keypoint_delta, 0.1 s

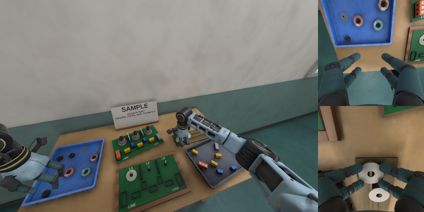R 133 579 422, 0 100 0, -29 0 96, 28, tips 19 -22 109, 19 22 109, -19 22 109, -19 -22 109. L -372 412 140, 0 100 0, 98 0 19, 44, tips 19 30 131, 19 -30 131, -19 -30 131, -19 31 131. Base. Camera 588, 0 58 81, 100 0 0

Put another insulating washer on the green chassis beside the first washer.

R499491500496500514505500486t500504498i500494497m500493497r500507497 L500500500505500501496500499t500500500i500501500m500501500r500500500 B500500500
